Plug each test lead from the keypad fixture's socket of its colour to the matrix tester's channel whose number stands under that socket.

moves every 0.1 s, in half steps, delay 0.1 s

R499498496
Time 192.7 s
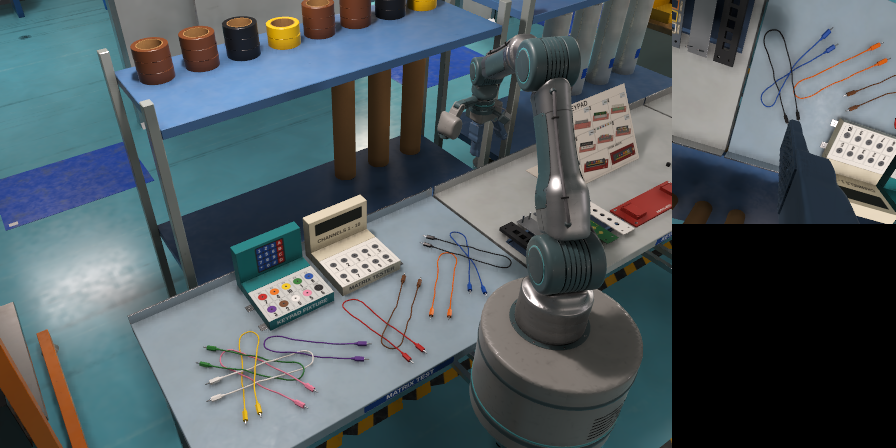C539 R591741629500600500418500443090e602634544

R499500496
R499508496e499514504
R501518496e499526504
R501530496e499538502
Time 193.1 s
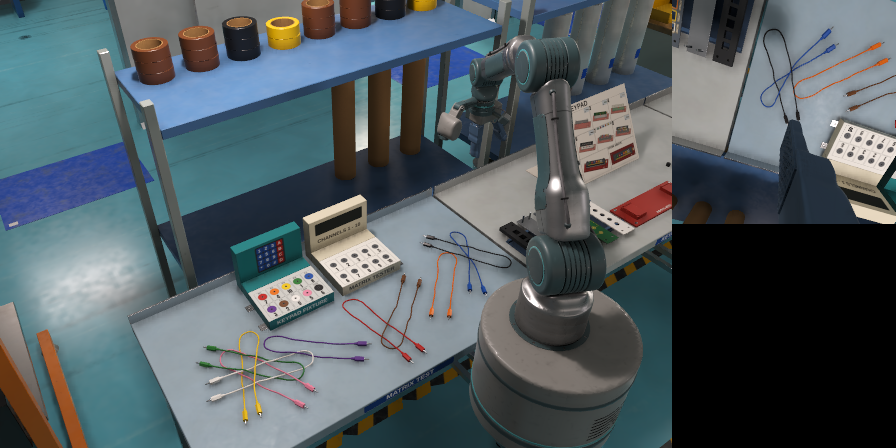C539 R591743629500600500418500443090e602636544

R499538498e499544504
R499548496e498548507
R499548496e498548507
R499546496e498548507
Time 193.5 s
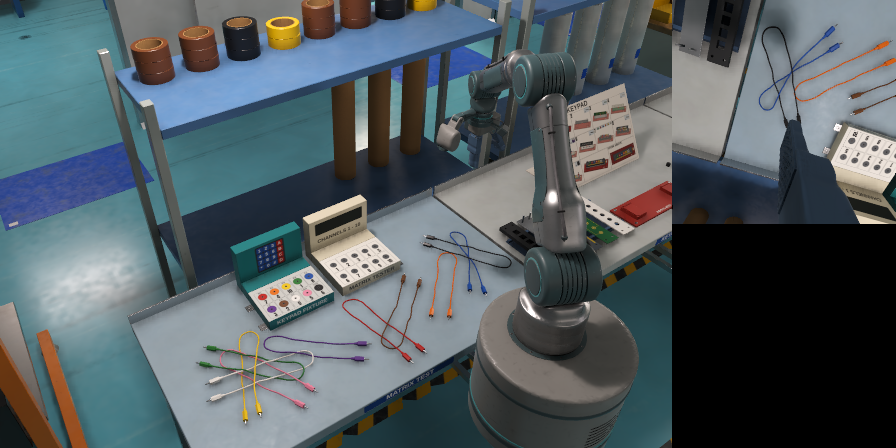C539 R591753629500600500418500443090e602645545

R499540496e499546504
R501536496e499544502
R501536496e499544502
R499540498e499546504
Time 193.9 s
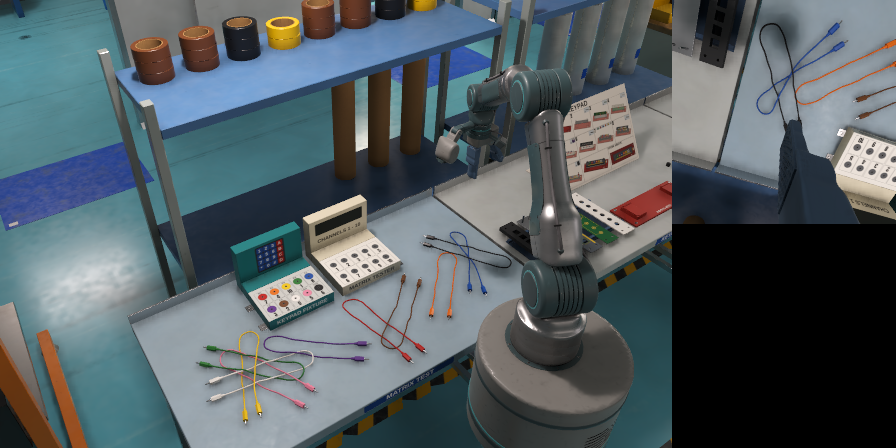C539 R591762629500600500418500443090e602654545

R499540498e499546504
R499540498e499546504
R499536496e499544502
R499538496e499544502
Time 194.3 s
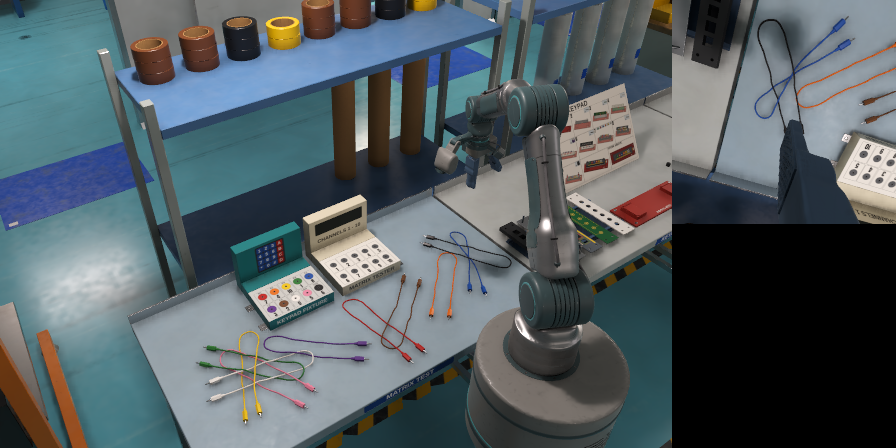C539 R591771629500600500418500443090e602663545

R499538496e499544504
R501538496e499544504
R501536498e499544502
R499536498e499546502
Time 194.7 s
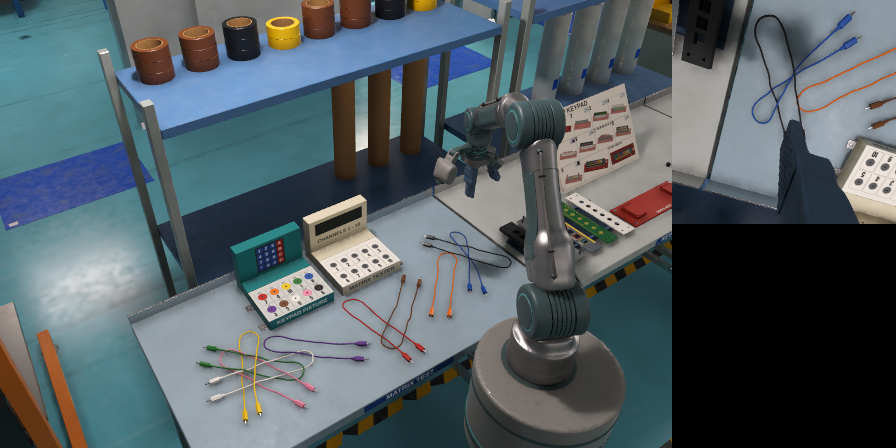C539 R591779629500600500418500443090e602672545

R499540496e499546502
R499542496e499546504
R499540496e499546504
R499534498e499544502
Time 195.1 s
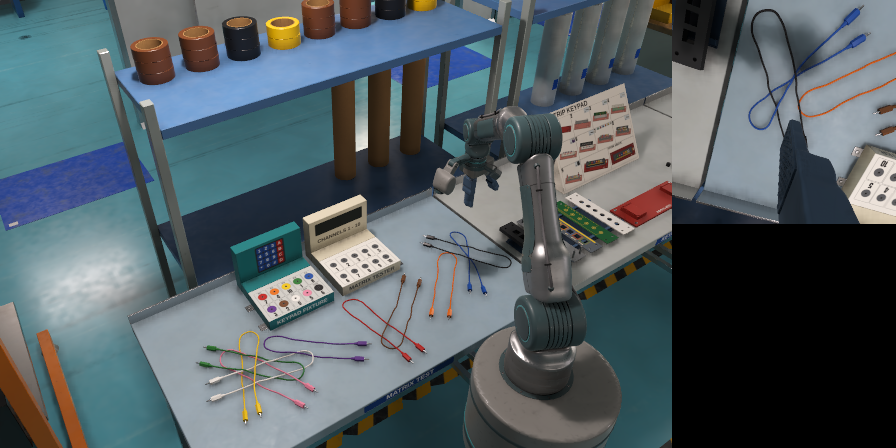C539 R591789629500600500418500443090e602681545

R499524498e499540498
R501510498e500526500
hold
R499496498
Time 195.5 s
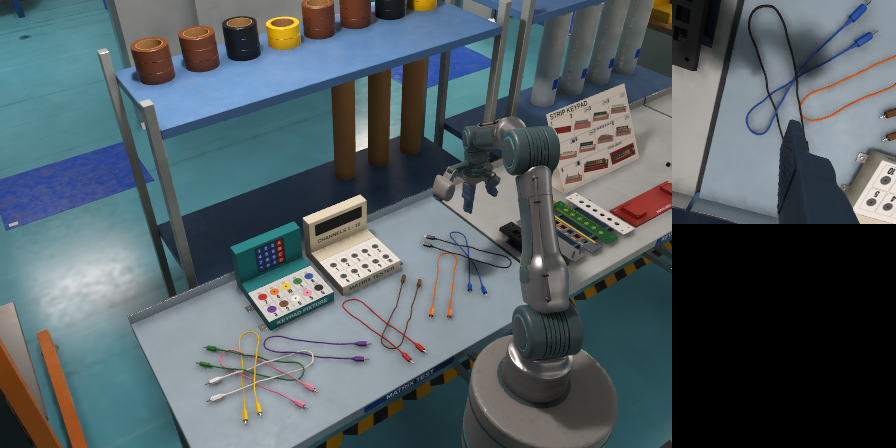C539 R591792629500600500418500443090e602686544

hold
hold
hold
B500504500
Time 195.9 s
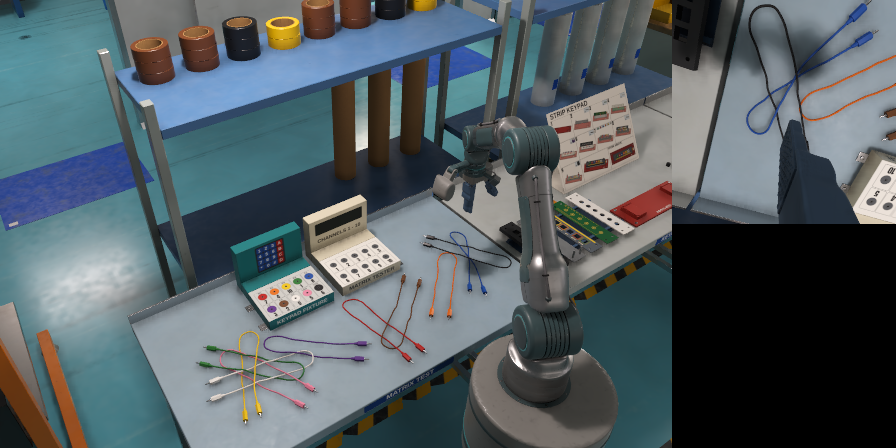C539 R591792629500600500418500443090e602686544

B501515500
B501530500
B502539500
B502538500
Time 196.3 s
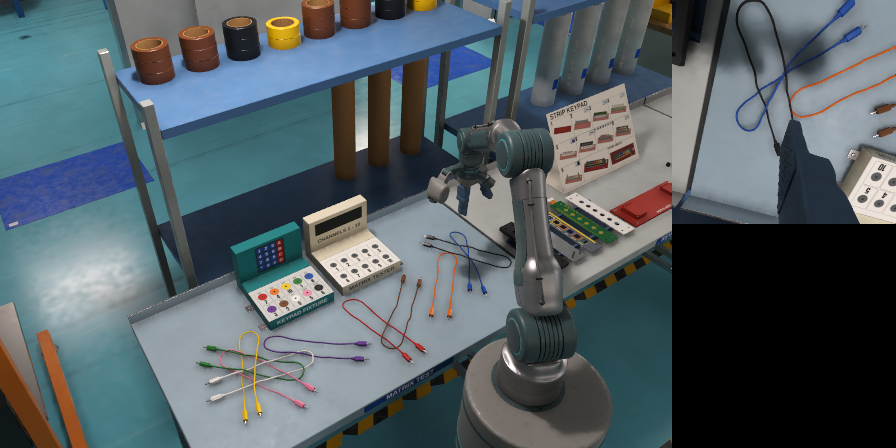C539 R581792623500600500418500443090e593685538

B501527500
hold
hold
hold
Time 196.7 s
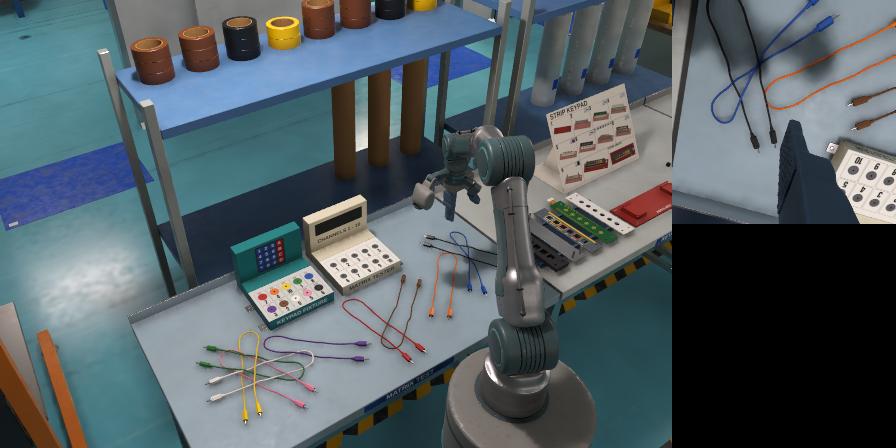C539 R576792619500600500418500443090e587686535

hold
hold
hold
hold
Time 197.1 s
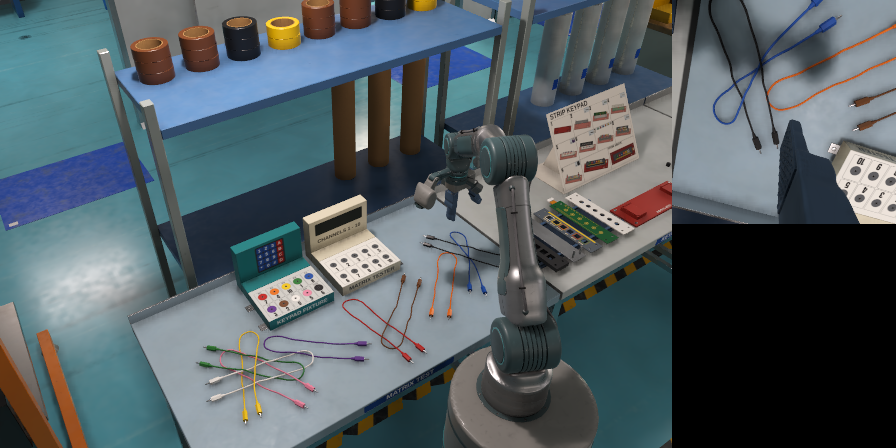C539 R576792619500600500418500443090e588686535

hold
R498508499500504500460
R494520502498510501460
R490528503494528502460
R489530503491544505460
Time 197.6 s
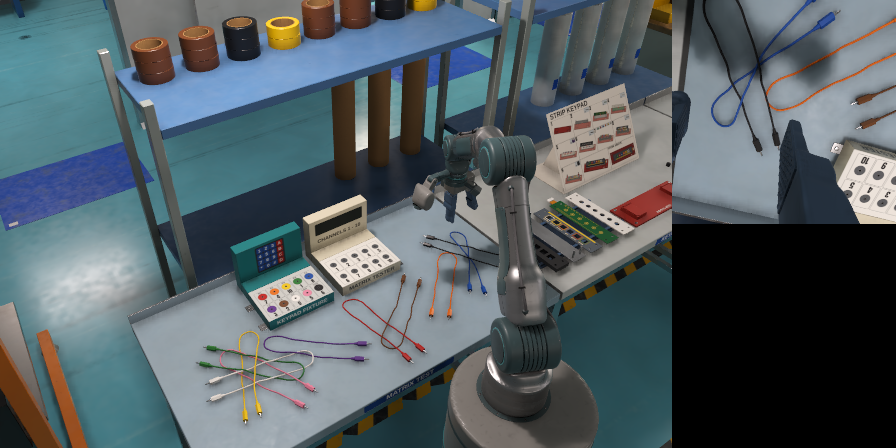C539 R575796620499600498413498451051e587688538

R489526505487554506481
R491524505485558507500
R491522505486558508500
R490520503486558508500
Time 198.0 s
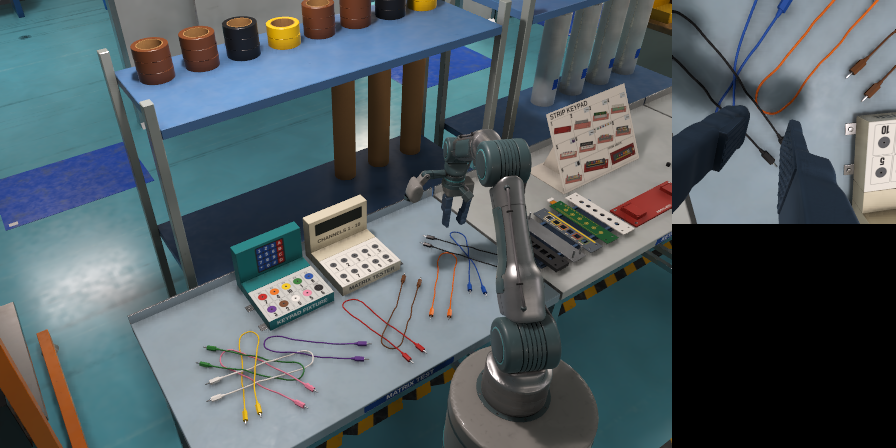C539 R573802622492599489401491490032e588694545

R491518505485558511500
R491518505483556513500
R494516506482556516500
R494514506482554516500
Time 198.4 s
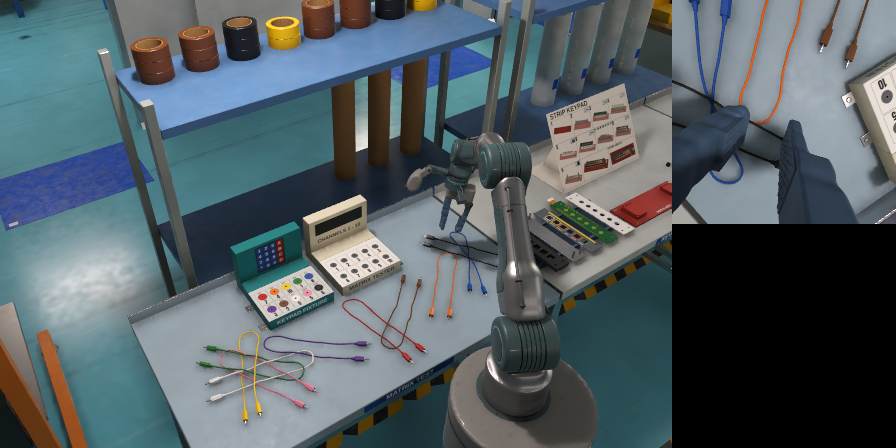C539 R571806624477596483407484533032e591700550

R494514506482554518500
R494514506485554519500
R494514506486554523500
R494512506487554525500
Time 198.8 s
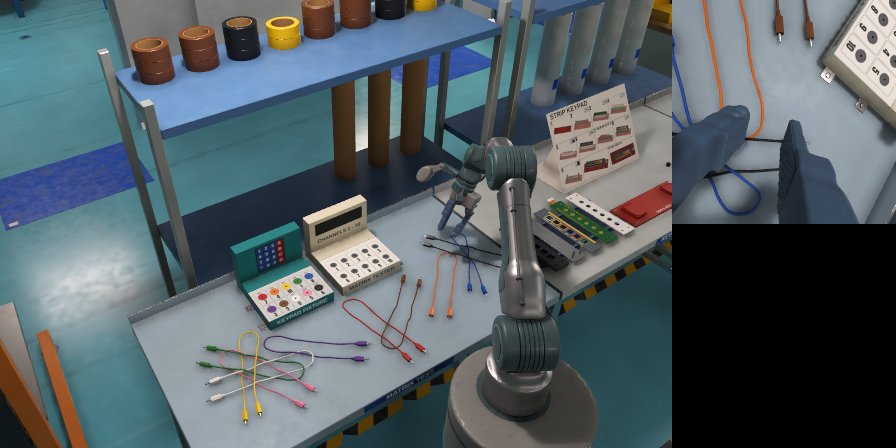C539 R570809626457589484430479568032e597704553

R496512507487552525500
R496512507487552527500
R496514507488552531500
R496512507491552532500
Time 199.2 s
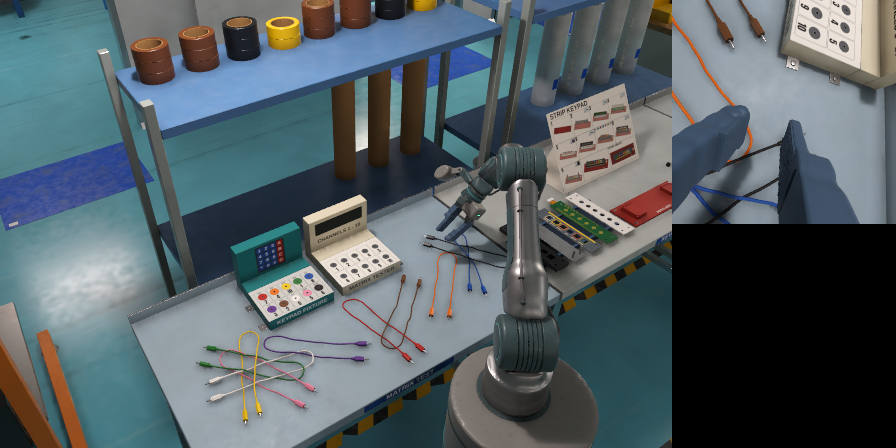C539 R569813628437577497466476591032e604705554

R496512507493550531500
R496512507495550531500
R496514507497550532500
R494512508500550534500
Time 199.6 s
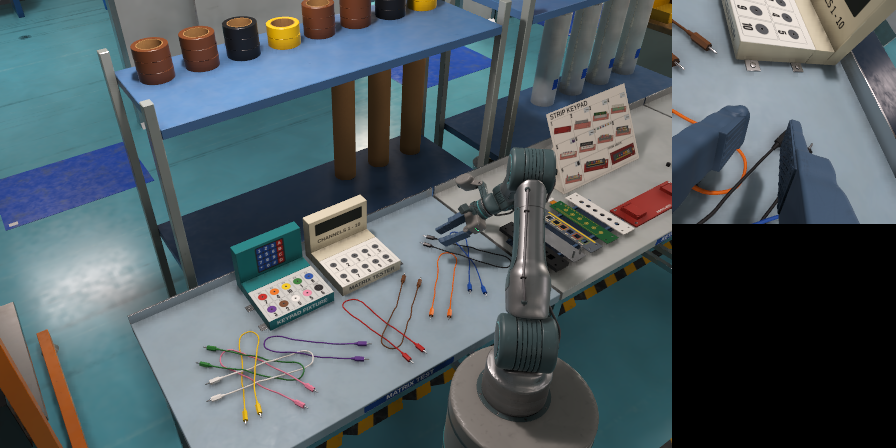C539 R568816630423561520507478597032e609706554

R494512508502548535500
R494514508504546534500
R493518511504538528500
R491520511504530522500
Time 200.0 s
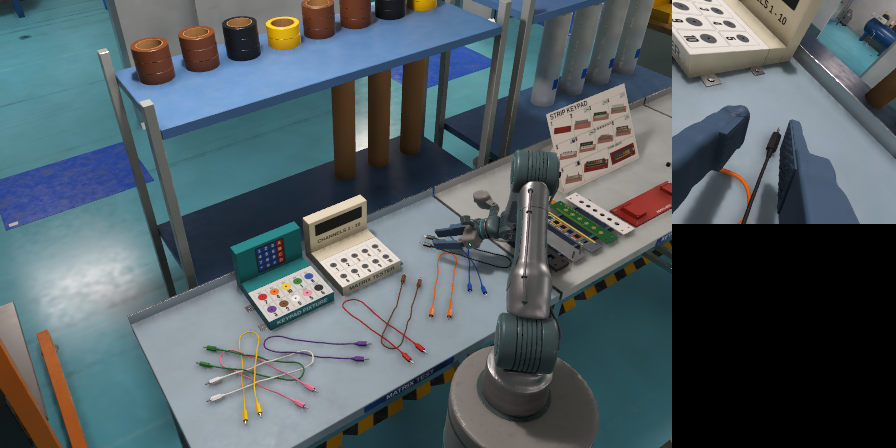C539 R567820632422542546542482589032e611710556

R491518511503516511500
R492514507501506504500
R495504504
R498500499
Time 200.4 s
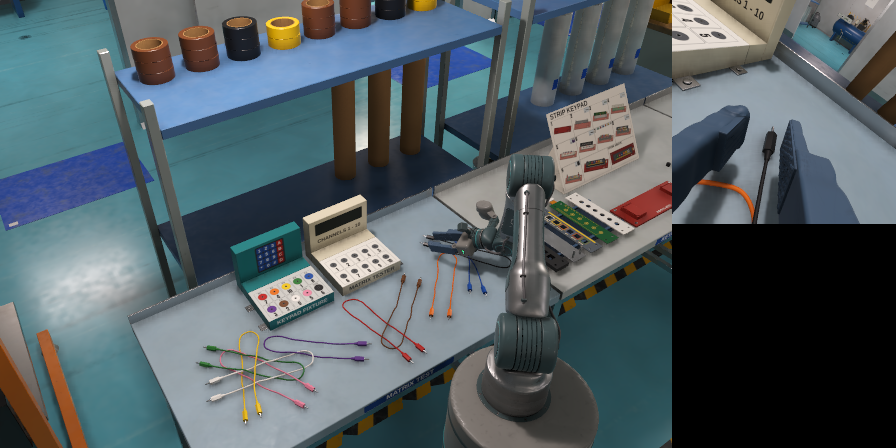C539 R566823635423537552550483585032e610714559

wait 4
R499494496
hold
R501494496
hold
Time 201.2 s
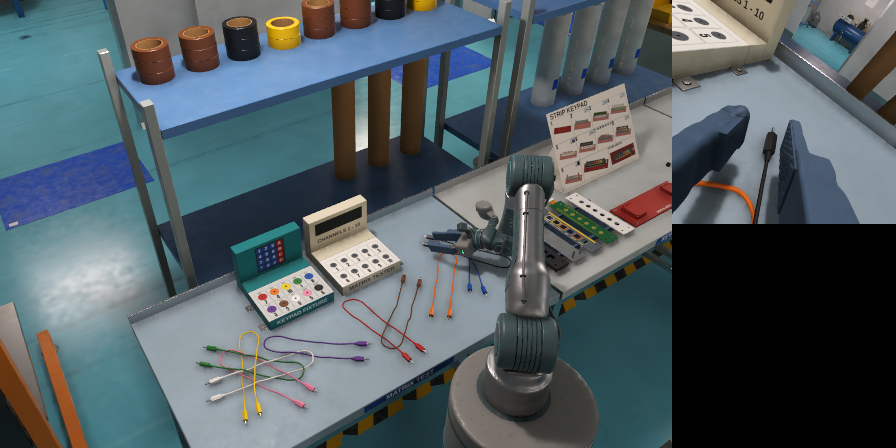C539 R565823634423537552550483585032e609714559

hold
R490508503500498500490
R484518509500496500500
R479522513500496500500
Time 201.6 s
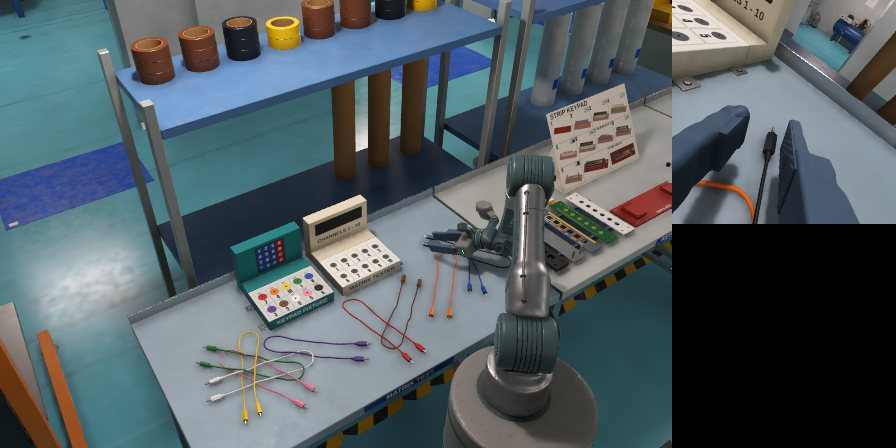C539 R565824635423537551549483586026e609716560

R481520512501496502497
R482522510
R485524511
R488520510
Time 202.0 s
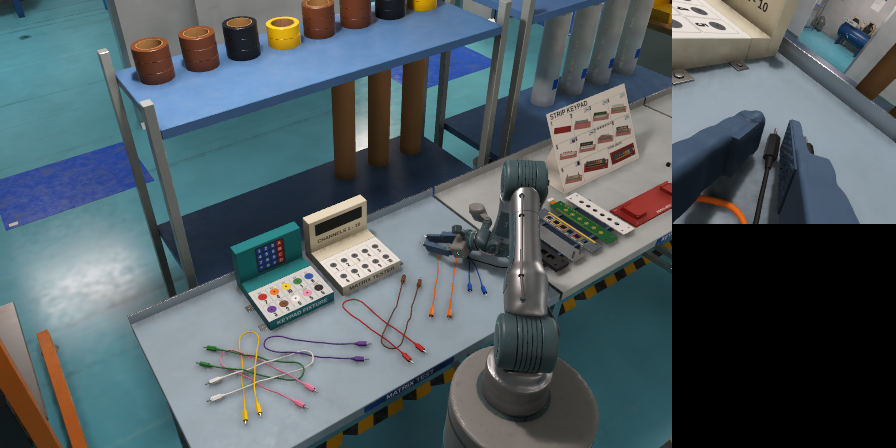C539 R561829638421537550547484587019e607722564

R491518505
hold
R497512503501500498497
hold
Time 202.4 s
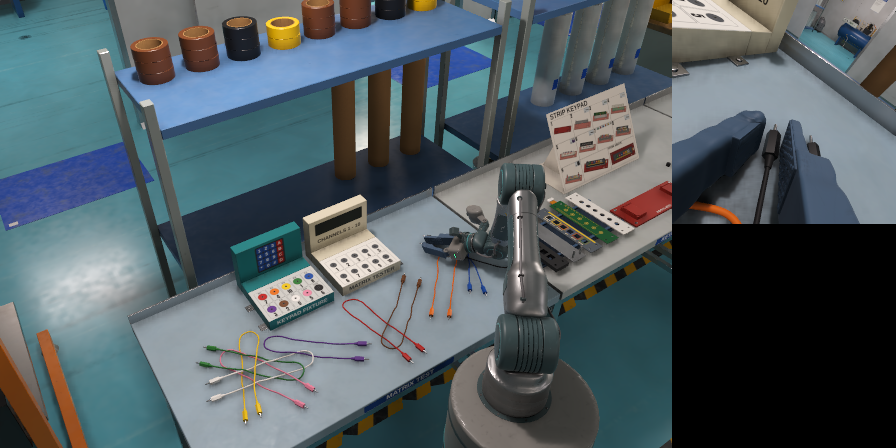C539 R560831639421536549547484587018e607724565

hold
hold
R497510505503502497483
hold
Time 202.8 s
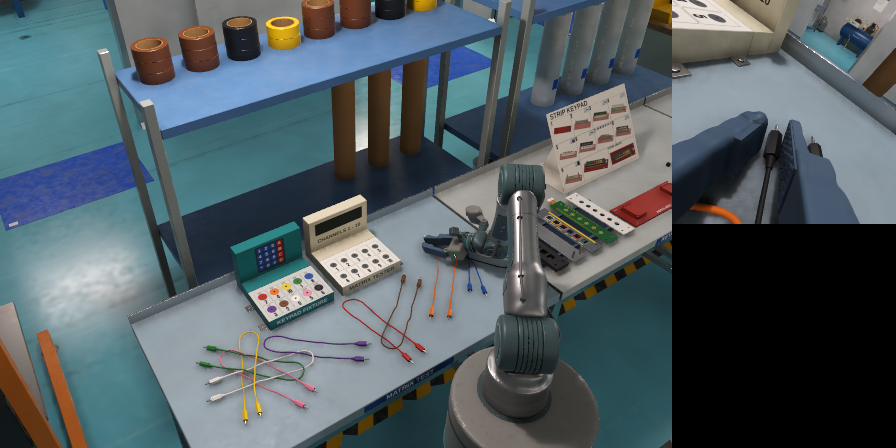C539 R559831639421537548546485587014e606724565

hold
hold
hold
hold
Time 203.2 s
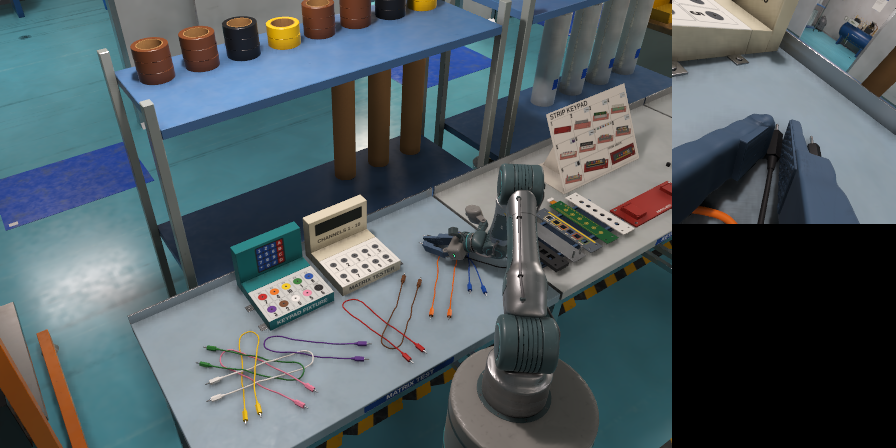C539 R559832639421537549547484587010e606724565

R499486498500500500500
R499462496499496498500
R496426495500488492500
R498404492498478486500
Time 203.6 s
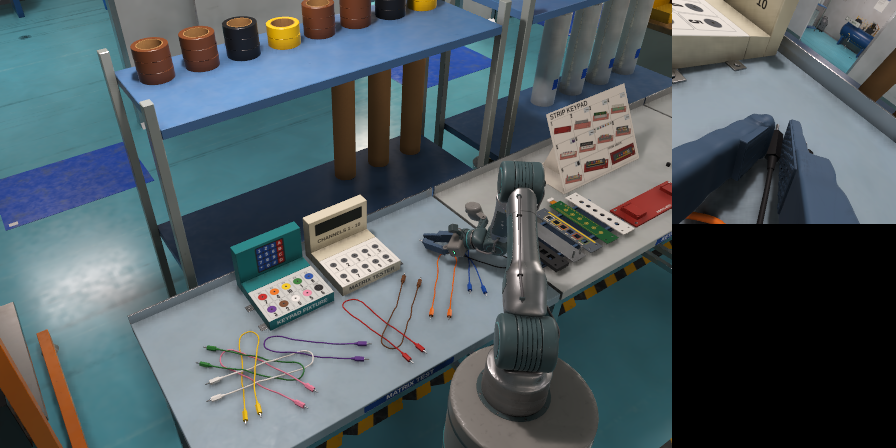C539 R559825639420539546543483589010e606718562

R499394490497468478500
R500392487496460474500
R502392480499456469500
R506396471500454466500
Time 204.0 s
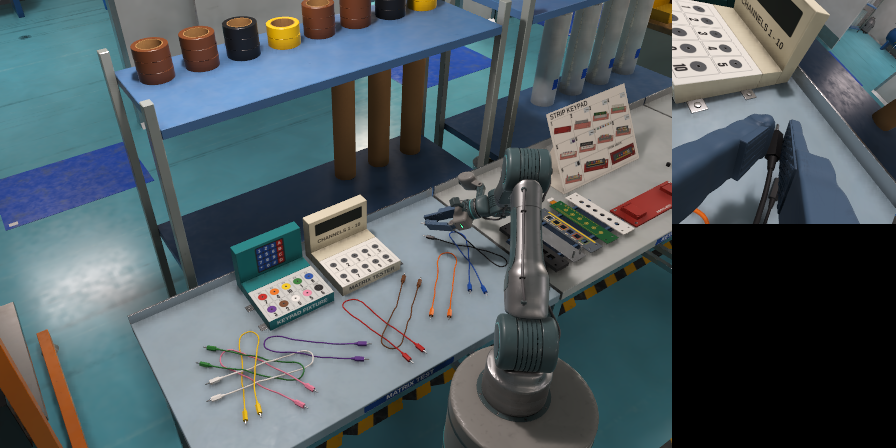C539 R559803637419554524515479597010e604703552

R506398465502452466500
R507400462504450465500
R507402462506450465500
R507406462508450464500
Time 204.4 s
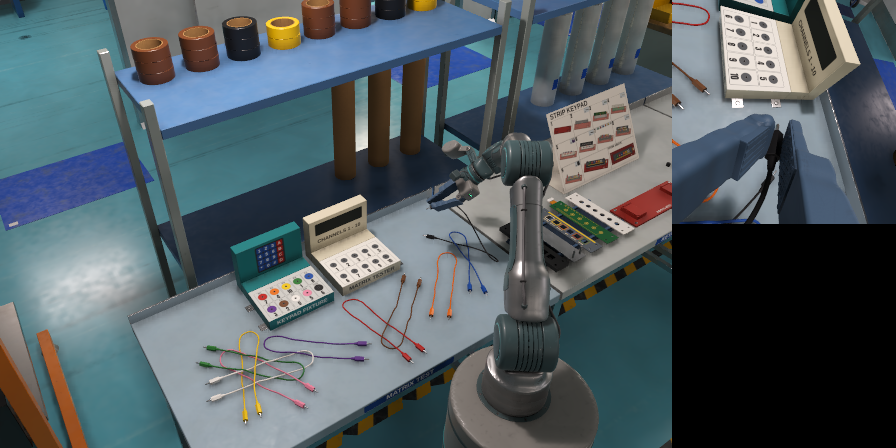C539 R561783630432573500476478594010e600694544

R507408462512450465500
R507408462515450466500
R507408462517450466500
R507408462519450467500
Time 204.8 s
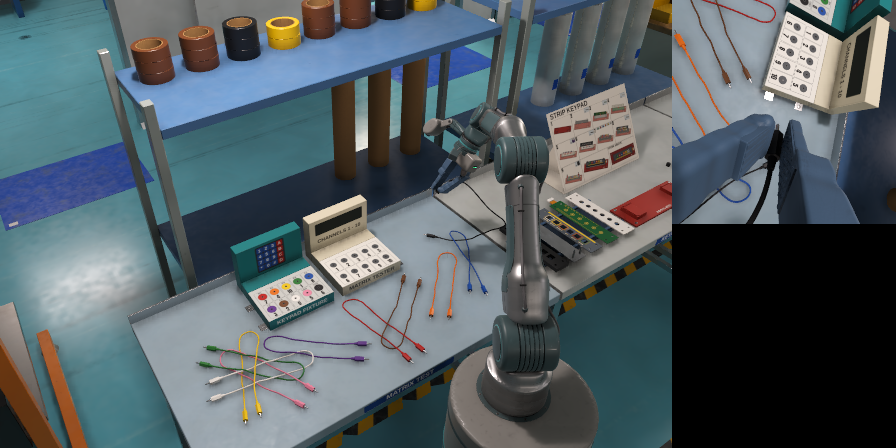C539 R563764623455589488439479577010e594687537

R509410462522452468500
R511408461522452470500
R511406459525452472500
R511404461530452474500
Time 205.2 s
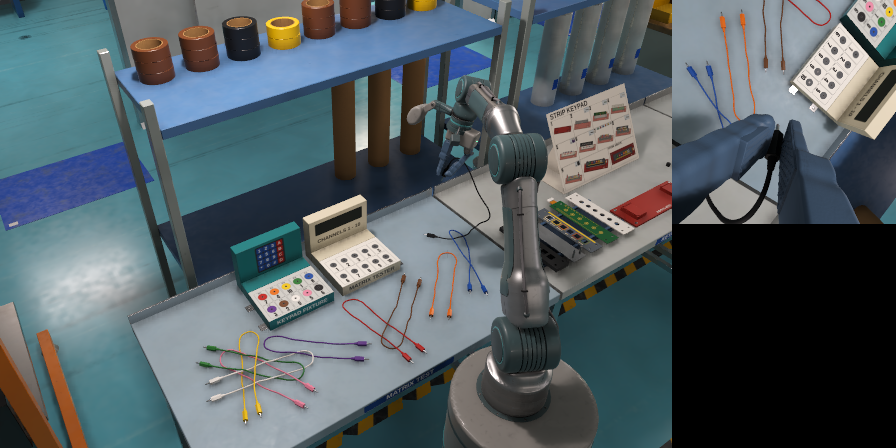C539 R565745615480598493413485547010e590679525

R512400463533454477500
R511394467533454479500
R508388477534454481500
R506382486537456485500
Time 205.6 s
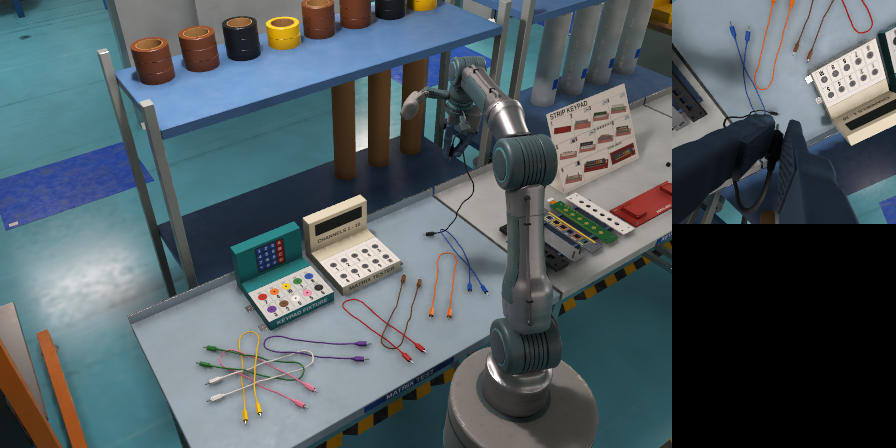C539 R568724609494599513401492512010e589670508

R503380491536460489500
R504382493533464492500
R503404495525472494500
R501428498518482499500
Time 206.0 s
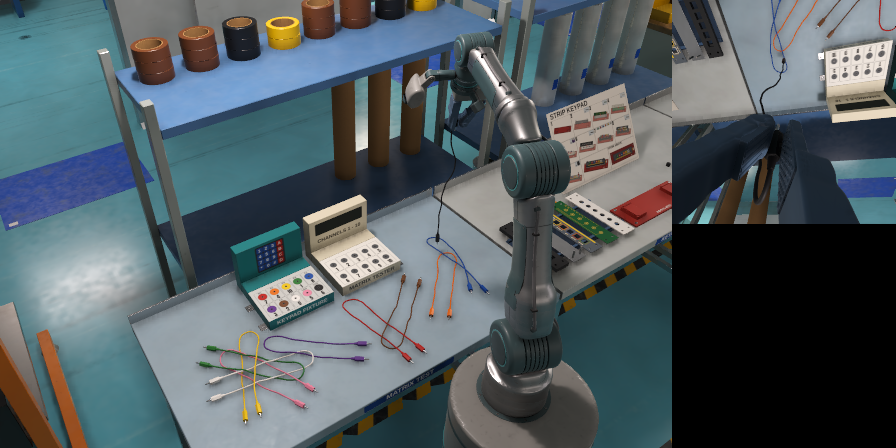C539 R569701608494594535401499485010e591667497

R500452500511490501500
R501470498506494500500
R510492486504496499500
R523508472
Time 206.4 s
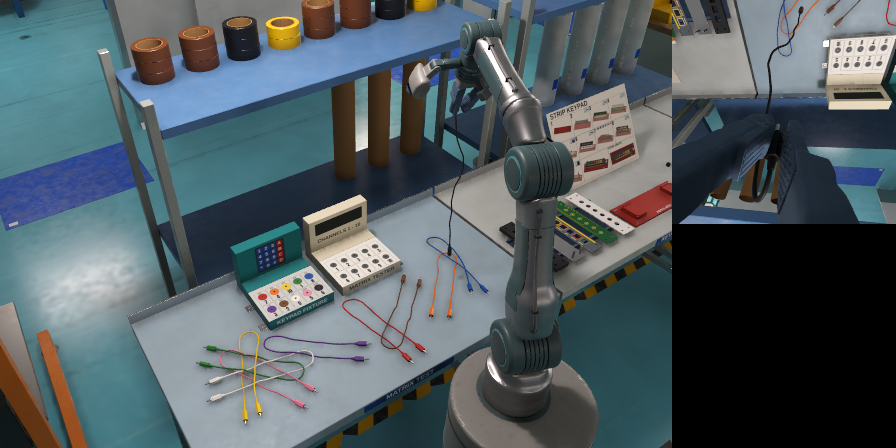C539 R569694608492592539402500479010e591666494

R539522455
R545532442
R542540437498500501500
R530548434
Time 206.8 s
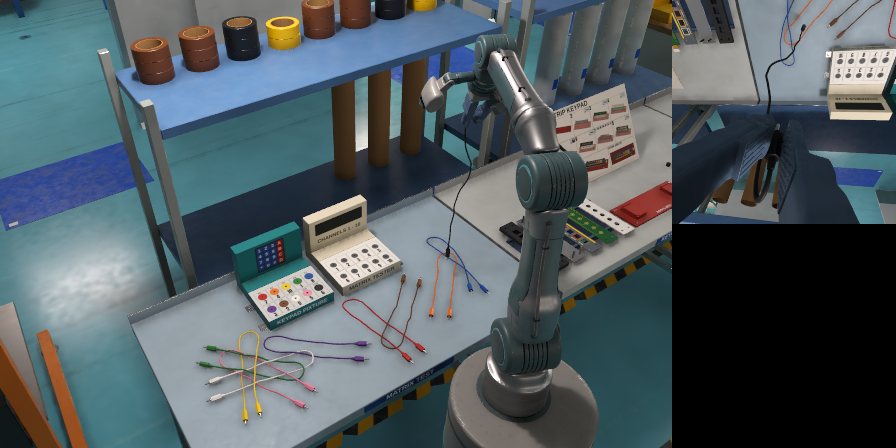C539 R578701597491591540402500478010e594664480

R506556438
R482558441
R461560447
R449560451
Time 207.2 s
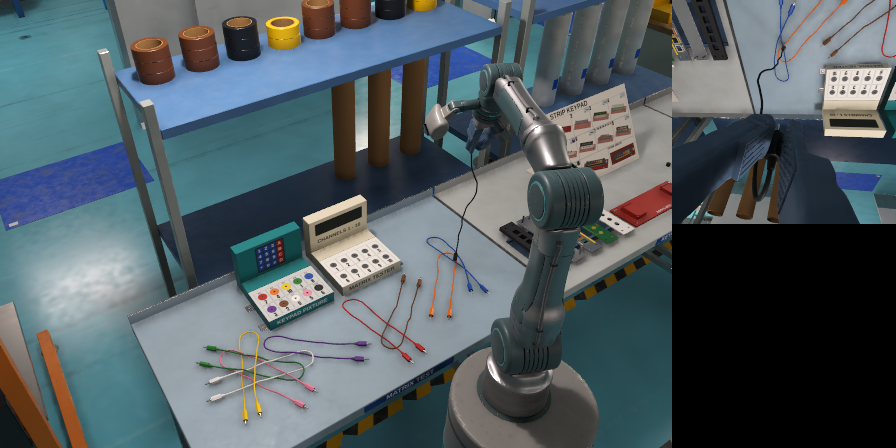C539 R575714586492591539402500479010e596664467

R438560454499500502500
R428562457
R420566457499498502500
R414570459
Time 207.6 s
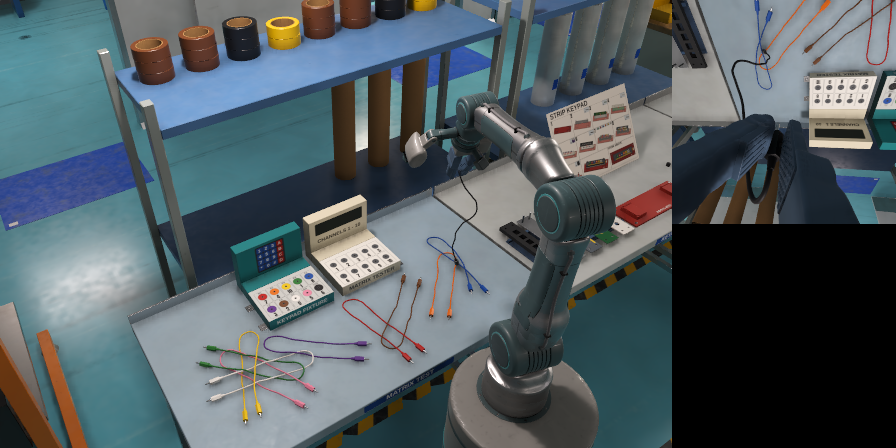C539 R561728577491592539402500479010e599665463

R411572460499498502500
R408576467
R408580480
R410584492499498504500
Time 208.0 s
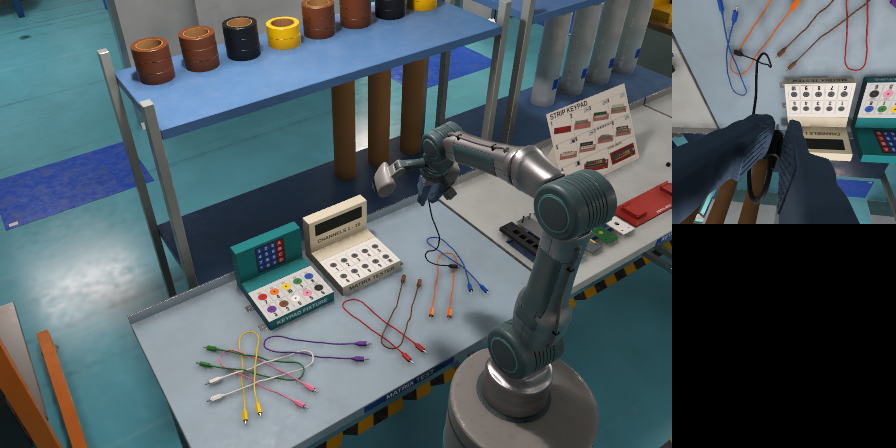C539 R542744571491592539402500478010e598664468

R414588512
R418588527
R419588535499500502500
R421588537
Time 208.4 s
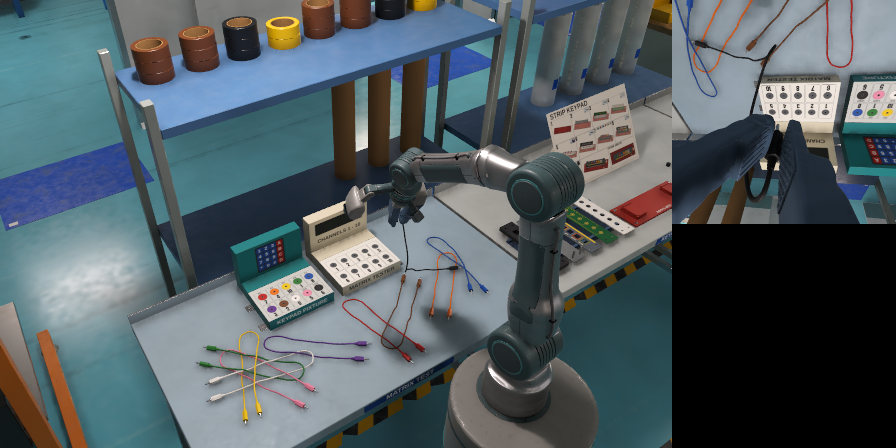C539 R524763575490592538402498478010e586665484

R421588535
R419588537501498504500
R419588537
R421588537
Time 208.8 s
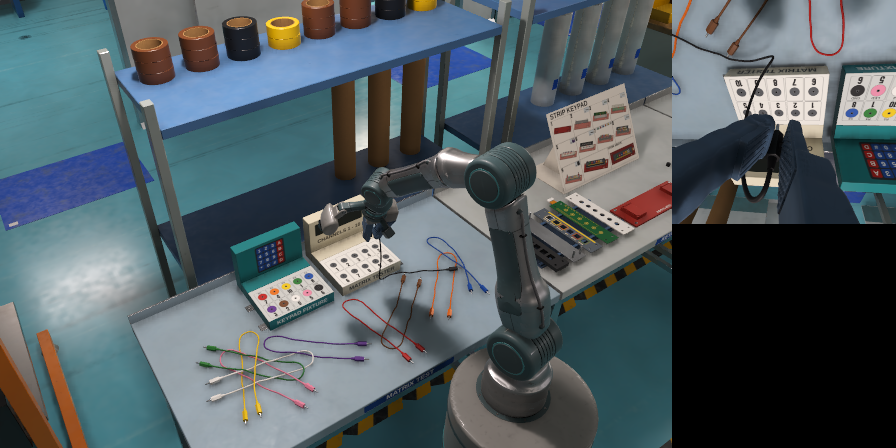C539 R507782583489592537403497478010e569671500

R424590538
R427592535
R447600526
R471602515501498502500
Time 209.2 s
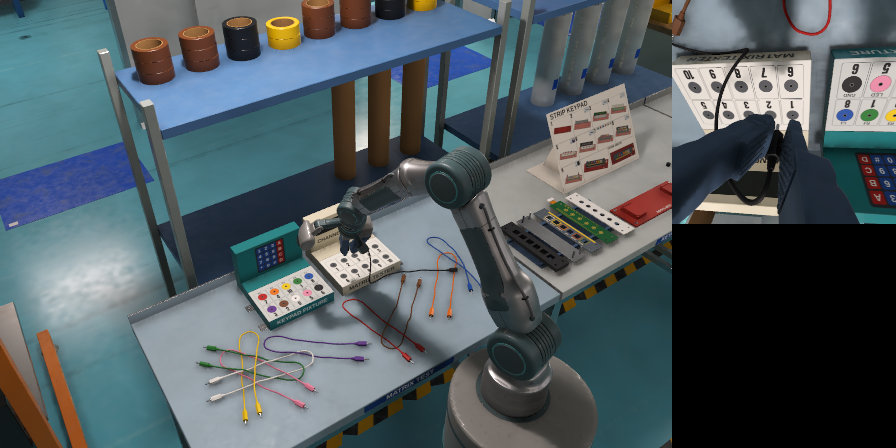C539 R492802589489592537403498478010e553683514

R490588507
R499568504
R502544501
R504526501
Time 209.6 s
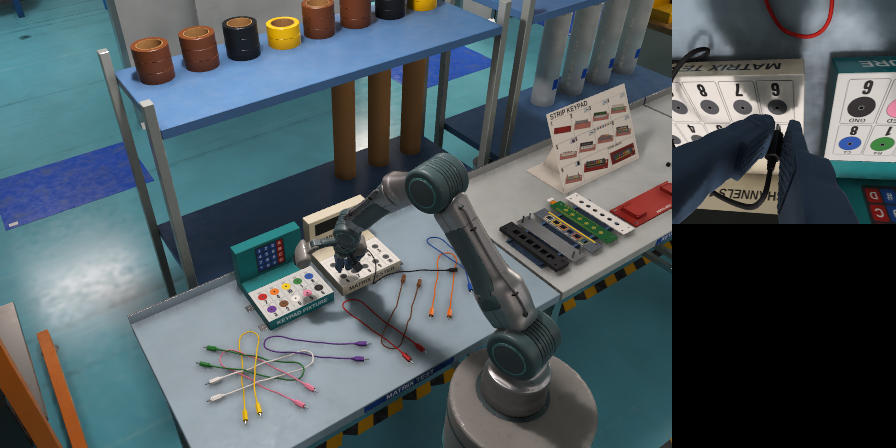C539 R490818590488592537403497477010e546690520

R502510499501500502500
hold
hold
hold
